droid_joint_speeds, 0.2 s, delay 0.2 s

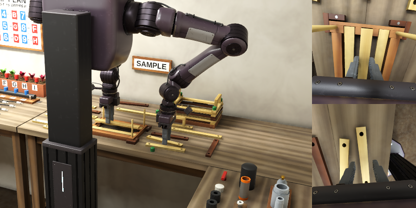R joints 64 71 -123 126 -42 -37 36, 209 -260 842, -1 0 -100, -100 -7 1, 40. L joints 74 17 -120 109 -61 -25 91, 282 42 852, 0 0 -100, 100 2 0, 23. Torso joints 850. Base. Camera -1244 -744 1535, 89 33 -33, 36 -93 4

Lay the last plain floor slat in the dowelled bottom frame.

[0.00, -0.01, 0.00, 0.00, 0.00, 0.00, 0.01, 0.64, -0.05, -0.09, -0.03, -0.12, -0.04, 0.00, -0.02, 1.00, 0.000, 0.000, 0.000, 0.00]
